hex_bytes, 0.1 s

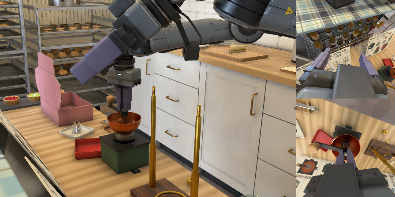R -70 368 1061, 0 100 0, 87 0 -50, 12. L -88 120 541, -76 65 1, 2 0 100, 94. Base. Camera 564, 0 31 95, 100 -1 0

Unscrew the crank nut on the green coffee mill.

8057FC7FC7F37E9557FFE800800800800800800000800800800
